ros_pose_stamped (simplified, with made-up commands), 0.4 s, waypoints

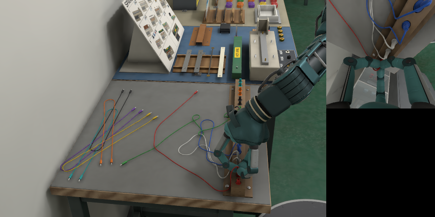R 323 264 38, 14 19 -97, -99 10 -12, 0, tips 0 -8 136, 5 3 135, -9 5 135. Base. Camera 349 978 677, 16 -83 -54, -99 -16 -6
pose: {position: {x: 0.3234, y: 0.2642, z: 0.0379}, orientation: {x: -0.672, y: 0.731, z: 0.025, w: 0.116}}
gripper: {position: 0.0001}
thumb: {thumb_x: 0.0000, thumb_y: -0.0085, thumb_z: 0.1357}
index: {index_x: 0.0053, index_y: 0.0031, index_z: 0.1353}
middle: {middle_x: -0.0090, middle_y: 0.0052, middle_z: 0.1351}
base: {forward: 0.0000, left: 0.0000, turn_left: 0.000}

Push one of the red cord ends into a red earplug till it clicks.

pose: {position: {x: 0.3211, y: 0.2608, z: 0.0290}, orientation: {x: -0.672, y: 0.732, z: 0.024, w: 0.111}}
gripper: {position: 0.0046}
thumb: {thumb_x: 0.0000, thumb_y: 0.0059, thumb_z: 0.1244}
index: {index_x: -0.0112, index_y: -0.0059, index_z: 0.1182}
middle: {middle_x: 0.0106, middle_y: -0.0074, middle_z: 0.1169}
